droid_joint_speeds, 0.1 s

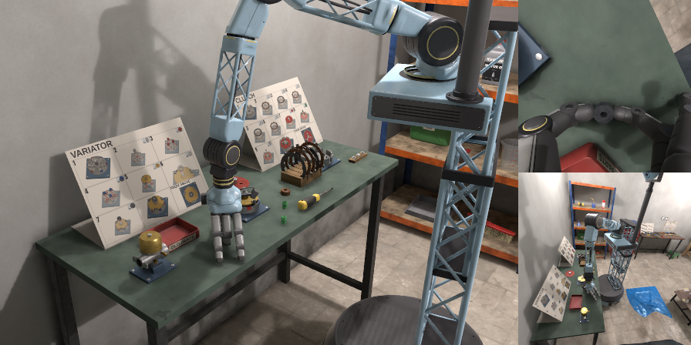R joints -32 67 10 102 -38 15 -53, 527 399 4, 0 1 -100, -58 81 1, 27, tips 0 -28 158, 30 122 159, 0 23 159, -30 122 159. Torso joints 740. Camera -128 1570 832, 38 -82 -42, -91 -42 0

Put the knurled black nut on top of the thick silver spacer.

[0.01, -0.05, 0.02, 0.03, 0.01, 0.02, 0.00, 0.92, 0.000, 0.000, 0.000, 0.000, -0.020, 0.015, 0.000, 0.000, 0.000, 0.000, -0.027, 0.017, 0.001]
